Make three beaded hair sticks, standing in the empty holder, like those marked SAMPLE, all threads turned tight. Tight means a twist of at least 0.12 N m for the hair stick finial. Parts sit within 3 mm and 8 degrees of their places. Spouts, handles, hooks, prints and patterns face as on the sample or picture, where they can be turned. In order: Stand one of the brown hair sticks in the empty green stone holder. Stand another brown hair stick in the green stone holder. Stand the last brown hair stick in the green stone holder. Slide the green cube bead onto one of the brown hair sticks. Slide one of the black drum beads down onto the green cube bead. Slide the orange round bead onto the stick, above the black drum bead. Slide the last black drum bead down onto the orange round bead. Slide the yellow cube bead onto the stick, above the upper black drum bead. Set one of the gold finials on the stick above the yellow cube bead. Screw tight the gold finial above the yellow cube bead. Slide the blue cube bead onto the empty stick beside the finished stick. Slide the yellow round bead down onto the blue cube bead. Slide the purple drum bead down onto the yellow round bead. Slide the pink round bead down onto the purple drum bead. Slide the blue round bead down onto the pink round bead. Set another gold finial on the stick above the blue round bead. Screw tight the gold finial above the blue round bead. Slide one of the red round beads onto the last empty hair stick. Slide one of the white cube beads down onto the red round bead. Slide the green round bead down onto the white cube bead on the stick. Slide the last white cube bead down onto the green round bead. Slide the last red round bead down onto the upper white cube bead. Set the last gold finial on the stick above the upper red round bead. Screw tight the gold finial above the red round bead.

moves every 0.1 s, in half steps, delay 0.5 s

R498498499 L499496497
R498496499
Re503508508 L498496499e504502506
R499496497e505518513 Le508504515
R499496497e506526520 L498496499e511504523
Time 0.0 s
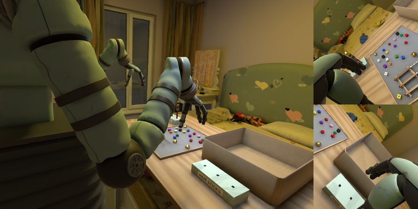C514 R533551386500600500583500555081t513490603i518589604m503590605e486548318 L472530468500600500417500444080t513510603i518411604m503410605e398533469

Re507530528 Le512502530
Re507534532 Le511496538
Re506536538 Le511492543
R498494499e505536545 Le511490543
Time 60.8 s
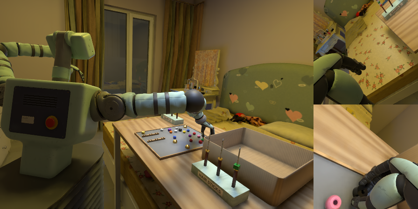C514 R579604478500600500600500507018t513524605i518556605m503554606e537536408 L362535536500600500424500435080t513510603i518411604m503410605e299496464

R499412484m500495498e458366529
R500392478500498500500t501511497e438354533
R503380470500494500500i499493498
R504392469500470500500
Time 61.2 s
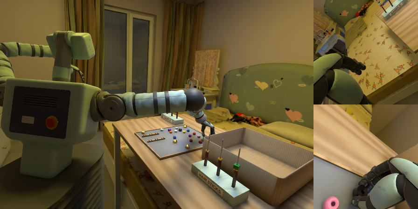C514 R579602478500600500600500507016t513525605i518555605m503553606e537534408 L362536536500600500424500435080t513510603i518411604m503410605e299496464

R505412471500444500500
R506424474500430500500
R506432474497426501500
R505436476498428499500
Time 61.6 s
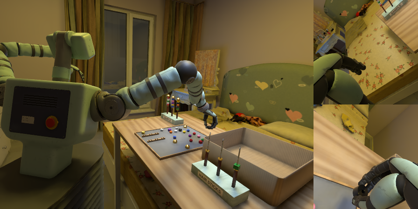C514 R580583475500600500600500508015t513526604i518555605m503553606e528508413 L362536536500600500424500435080t513510603i518411604m503410605e299496464

R503440479498438499500
R501454483498460499500
R502470486500480500500
R500484491500492500500
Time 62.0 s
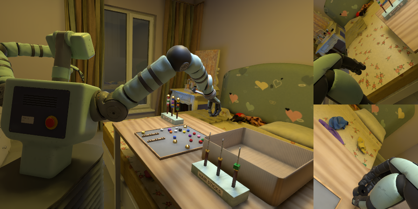C514 R581564469500600501587499548016t513526605i518555605m503553605e519496402 L362535536500600500424500435080t513510603i518411604m503410605e299496464

hold
hold
hold
hold
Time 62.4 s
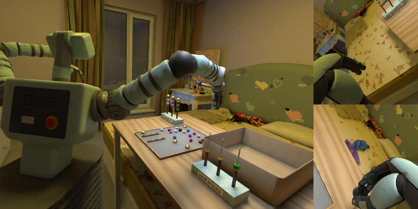C514 R582553465500600500563499578016t513526605i518555605m503553605e521502391 L362535536500600500424500435080t513510603i518411604m503410605e299496464

hold
R498496499
hold
Rt502511497
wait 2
B501501497
B503504489
R498496499 B506508476
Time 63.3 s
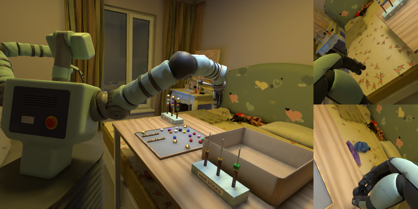C514 R582552465500600500562500579016t513526605i518555605m503553605e521502390 L362535536500600500424500435080t513510603i518411604m503410605e299496464

B509512464
B512515453
B515518444
R498496499 B517520436
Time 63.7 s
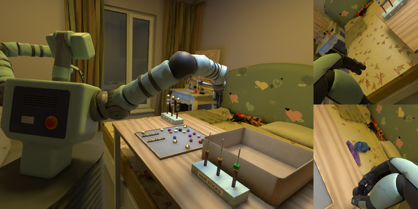C514 R582552464500600500562500579016t514526605i518555605m503553605e521502390 L362535537500600500424500435080t513510603i518411604m503410605e299496465

B519522430
B520523427
B520523426
B519523427
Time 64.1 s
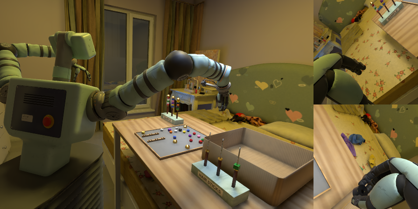C514 R584552449500600500570500572016t514526605i518555605m503553605e515502382 L373535544500600500418500443080t513510603i518411604m503410605e302496479

B519522430
B517521435
B515519442
B513516451
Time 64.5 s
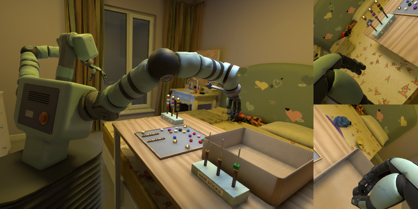C514 R584552419500600500583500556016t514526605i518555605m503553605e502502368 L397535556500600500407500462080t513510603i518411604m503410605e315496508

B510512462
B507508474
B503504486
hold
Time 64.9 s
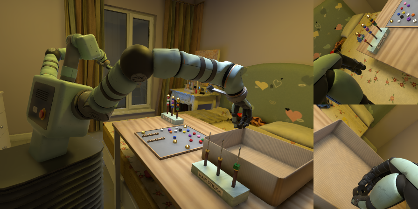C514 R577552389500600500593500536016t514526605i518555605m503553605e486502356 L424536563500600500401500483080t513510603i518411604m503410605e333496533

hold
hold
hold
hold
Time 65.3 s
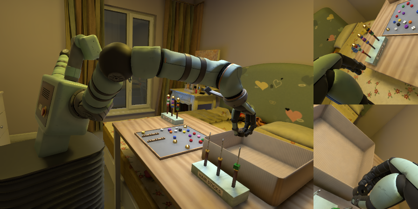C514 R570552373500600500597500525016t514526605i518555605m503553605e476502352 L439536565500600500400500495080t513510603i518411604m503410605e345496546

R498506495
R500514487
R501522489
R499528493
